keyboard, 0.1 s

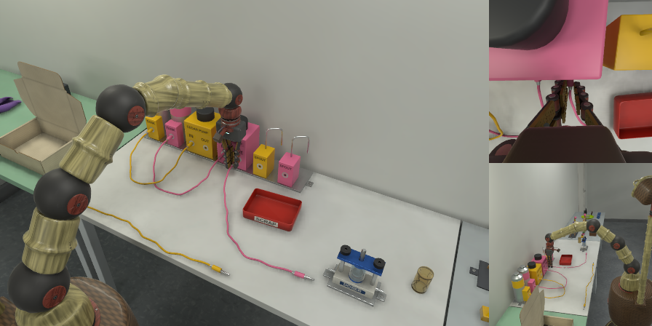R -44 885 1103, 2 100 5, 89 1 -46, 12. Base. Camera 954, 0 63 78, 100 0 0

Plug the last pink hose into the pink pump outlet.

> d2 w4 x12
